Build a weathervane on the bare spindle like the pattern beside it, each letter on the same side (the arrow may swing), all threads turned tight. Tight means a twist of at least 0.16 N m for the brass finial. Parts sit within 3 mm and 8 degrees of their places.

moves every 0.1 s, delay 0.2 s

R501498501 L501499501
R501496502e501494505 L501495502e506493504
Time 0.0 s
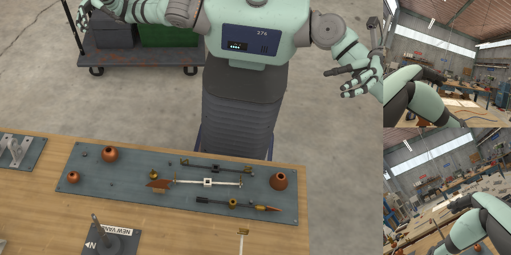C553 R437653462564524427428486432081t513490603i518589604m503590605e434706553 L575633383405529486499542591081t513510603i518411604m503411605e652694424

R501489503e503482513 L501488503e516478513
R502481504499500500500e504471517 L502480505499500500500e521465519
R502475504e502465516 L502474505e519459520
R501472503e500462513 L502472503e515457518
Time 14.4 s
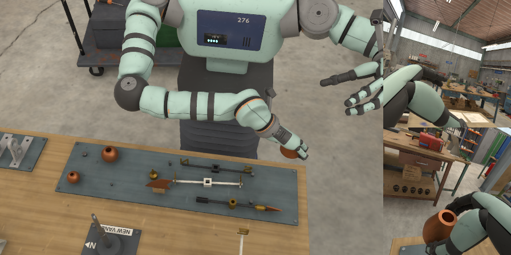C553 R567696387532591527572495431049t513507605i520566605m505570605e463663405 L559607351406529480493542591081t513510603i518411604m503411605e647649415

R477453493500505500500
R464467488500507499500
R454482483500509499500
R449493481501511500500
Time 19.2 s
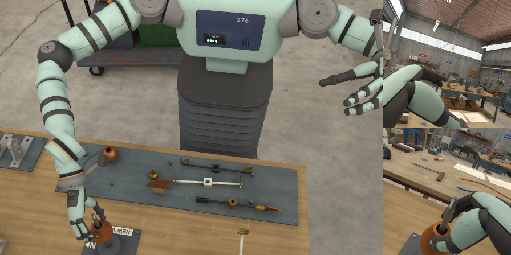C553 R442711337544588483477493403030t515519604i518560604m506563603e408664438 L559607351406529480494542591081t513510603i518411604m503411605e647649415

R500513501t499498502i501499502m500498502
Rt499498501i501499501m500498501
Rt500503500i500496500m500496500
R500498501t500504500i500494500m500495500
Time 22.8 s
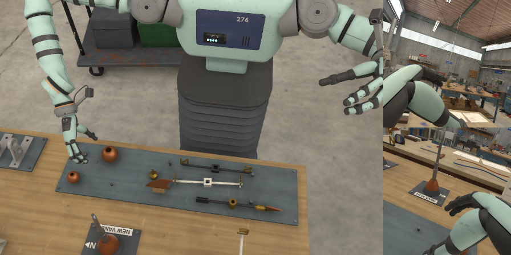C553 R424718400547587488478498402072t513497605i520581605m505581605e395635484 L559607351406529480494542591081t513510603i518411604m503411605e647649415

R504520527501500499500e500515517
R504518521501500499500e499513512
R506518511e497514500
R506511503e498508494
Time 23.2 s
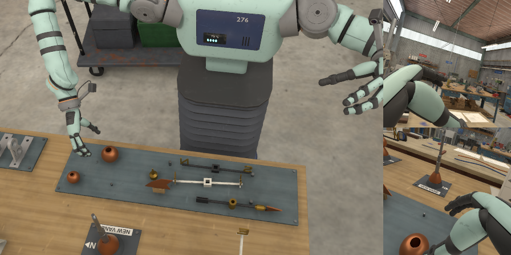C553 R424723410548587489478499402072t513497605i520581605m505581605e395637490 L559607351406529480494542591081t513510603i518411604m503411605e647649415

R503504501
hold
hold
hold
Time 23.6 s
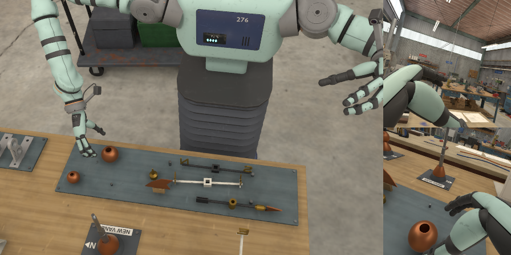C553 R426729412549587489478500402072t513497605i520581605m505581605e394641490 L559607351406529480494542591081t513510603i518411604m503411605e647649415

hold
R505508500t500502500i500498500m500498500
R511518498t500504500i500497500
R513520497t500501500i500499500
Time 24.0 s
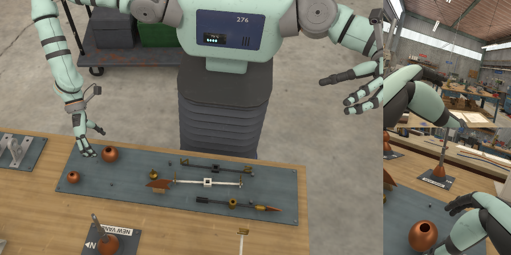C553 R426729412549587489479500402072t513497605i520581605m505581605e395641490 L559607351406529480494542591081t513510603i518411604m503411605e647649415

R512519498t500502500i500498500m500498500
R509515499t500499500i500501500m500500501
R507510500m500501500
R504505502i500501500m500501500
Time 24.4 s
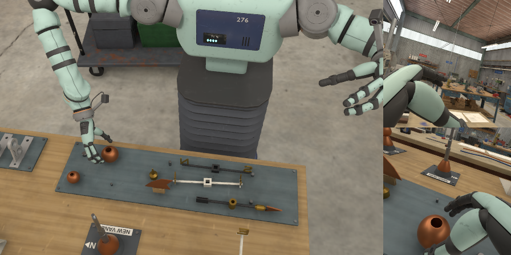C553 R431738411549587489478500402068t513499605i520579605m505579605e393647484 L559607351406529480494542591081t513510603i518411604m503411605e647649415

hold
hold
hold
Rt500503500i500495500m500495500
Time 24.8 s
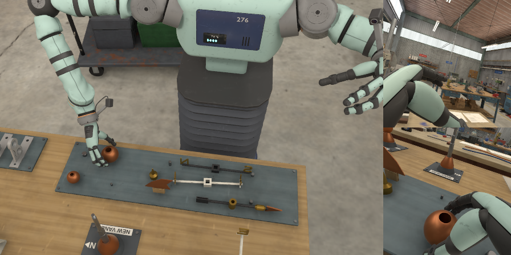C553 R433741411549587489478500402069t513499605i520580605m505580605e393650483 L559607351406529480494542591081t513510603i518411604m503411605e647649415

hold
Rt500503500i500495500m500495500
Rt500503500i500495500m500495500
Rt500503500i500495500m500495500
Rt500503500i500495500m500495500
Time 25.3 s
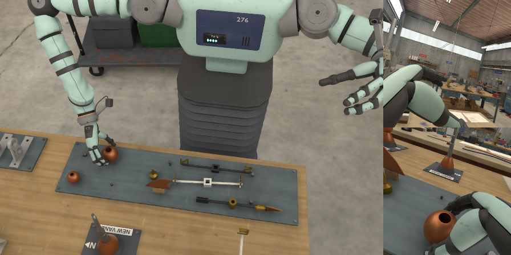C553 R433741411549587489479500402061t513502605i520575605m505575605e393650482 L559607351406529480494542591081t513510603i518411604m503411605e647649415

Rt500503500i500495500m500495500
Rt500503500i500495500m500495500
Rt500503500i500498500m500495500
Rt500498500i500501500m500495500
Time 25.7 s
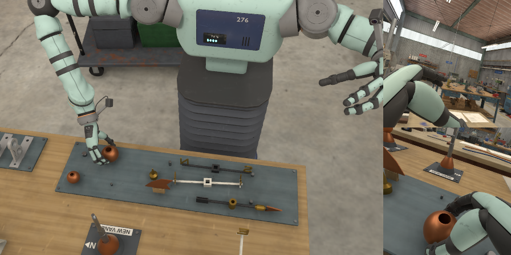C553 R433741411549587489479500402052t513505605i520569605m505569605e393650482 L559607351406529480494542591081t513510603i518411604m503411605e647649415

Rt500504500i500497500m500498499
Rt500511500i500494500m500496499
Rt501518498i499491499m500493498
hold
Rt501516498i499491499m500491498
Ri499490499m500490498
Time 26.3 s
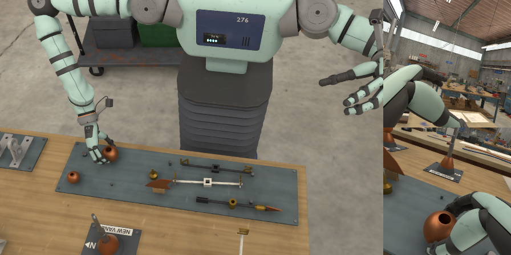C553 R433741411549587489479500402048t513507605i520568605m505567605e393650482 L559607351406529480494542591081t513510603i518411604m503411605e647649415

R500498500e500503503
R500491501e500497505
R500481502e500485502
R501474501e501476499
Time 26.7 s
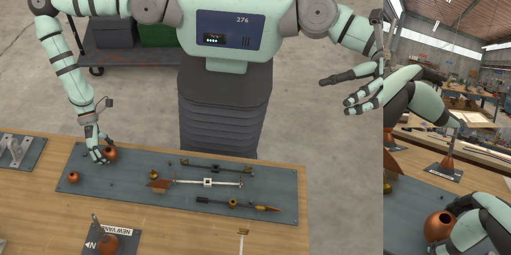C553 R433741410549587489479500402047t513507604i520567605m505566605e393651483 L559607351406529480494542591081t513510603i518411604m503411605e647649415

R501469501t501518498i499490499m500490498
R500460501
R500450501
R501447502
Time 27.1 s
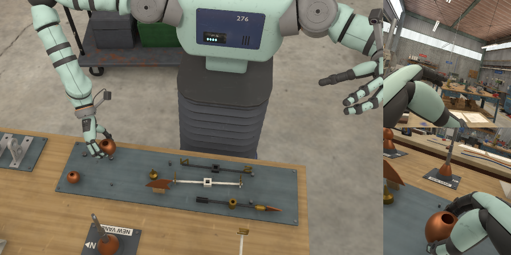C553 R433731411548587489478500402044t513508604i520565605m505565605e394641484 L559607351406529480494542591081t513510603i518411604m503411605e647649415

R501446502
R501446501
R501447501
R500447500e522470521
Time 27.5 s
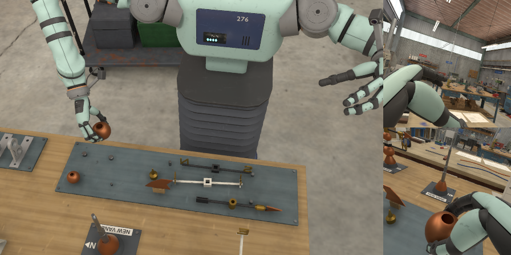C553 R433709411548587489478500402044t513508604i520565606m505565605e399621489 L559607351406529480494542591081t513510603i518411604m503411605e647649415

R501447500e520479525
R501449494e515487519
R502452485e507493508
R503462472e495503490
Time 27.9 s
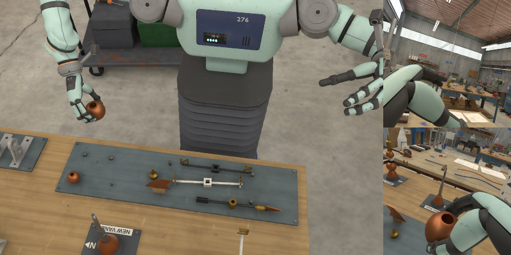C553 R433686411548587489479500402044t513508604i520565606m505565605e409607498 L559607351406529480494542591081t513510603i518411604m503411605e647649415

R505474460e483513474
R505486458
R506495464500500499500
R506499469e467566471
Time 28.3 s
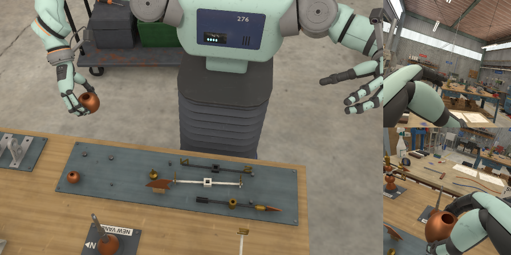C553 R435670399548587490479500402044t513508604i520565606m505565606e408607495 L559607351406529480493542590081t513510603i518411604m503411605e647649415

R502498466498501499500e466597464
R503498456
R506502450499504499500
R511506448500507500500
